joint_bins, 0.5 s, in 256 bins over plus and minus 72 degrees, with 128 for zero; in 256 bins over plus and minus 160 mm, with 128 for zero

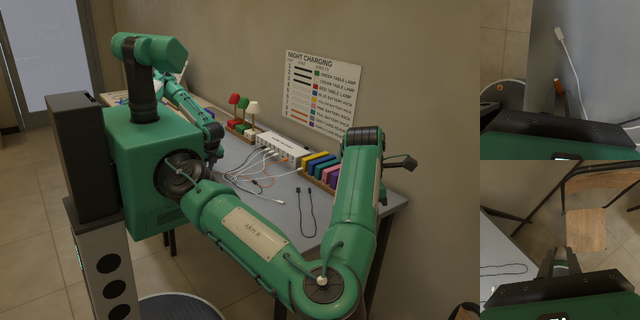R joints 122 90 -101 125 -92 102 -112, 427 -485 217, 21 -14 -97, -57 -82 0, 25. L joints 101 53 -120 137 76 -91 170, 382 286 18, 2 35 -94, 100 -8 -1, 19. Torso joints 538. Base. Camera -223 -883 723, 49 74 -45, 83 -55 1

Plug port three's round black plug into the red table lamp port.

128 128 128 128 128 128 128 58 137 125 134 129 142 124 129 44 127 128 128 128
